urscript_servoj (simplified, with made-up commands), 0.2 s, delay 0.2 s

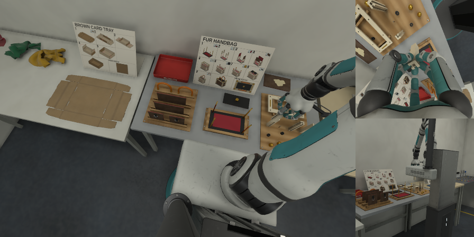R joints 28 15 127 -1 38 -120, 424 -197 272, 1 -1 -100, -4 100 -2, 17, tips 0 -18 147, 16 -5 146, 9 13 146, -9 12 146, -15 -5 146. Torso joints 874. Base. Camera -2 200 938, 38 9 -92, 24 -97 0
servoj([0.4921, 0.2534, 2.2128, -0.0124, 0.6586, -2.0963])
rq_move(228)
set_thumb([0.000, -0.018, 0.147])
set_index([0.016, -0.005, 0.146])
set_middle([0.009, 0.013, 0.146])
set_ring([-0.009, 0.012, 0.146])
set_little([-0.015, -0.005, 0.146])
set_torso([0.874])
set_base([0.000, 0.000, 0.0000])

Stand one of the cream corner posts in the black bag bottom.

servoj([0.3238, 0.0999, 2.4146, -0.0187, 0.6127, -1.9225])
rq_move(252)
set_thumb([0.000, -0.006, 0.141])
set_index([0.002, -0.001, 0.138])
set_middle([0.003, 0.000, 0.139])
set_ring([-0.002, 0.000, 0.139])
set_little([0.000, -0.003, 0.138])
